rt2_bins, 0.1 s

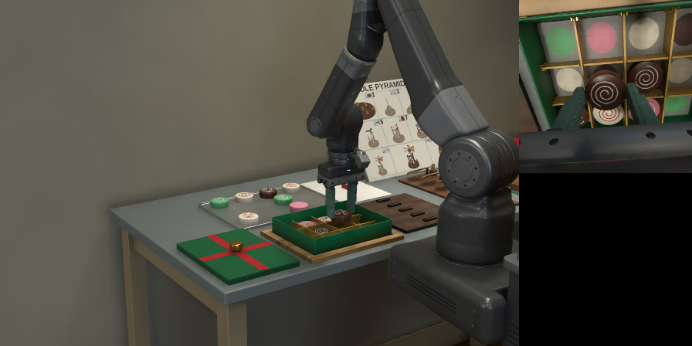R 465 58 63, 0 0 -100, -12 99 0, 50. Base. Camera -1036 982 685, 87 -41 -29, -43 -90 -1

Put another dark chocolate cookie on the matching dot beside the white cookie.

0 128 128 125 128 128 128 145 128 128 128
